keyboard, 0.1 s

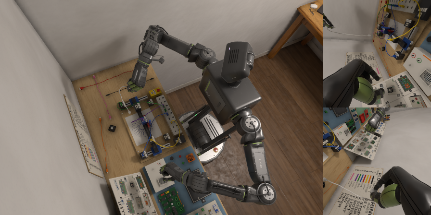R -126 982 508, -70 69 -18, 23 -2 -97, 0, tips 17 37 124, 16 58 125, 7 45 63, -10 43 56, -22 42 51. L 46 1180 114, -61 75 -28, 42 0 -91, 11, tips 15 -28 124, 15 -66 126, 6 -43 74, -10 -40 66, -21 -39 59. Base. Camera 1424, 3 92 38, 100 -3 0

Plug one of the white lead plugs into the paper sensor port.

R> d3 r1 s15 q4 j1 little 0 0 -1
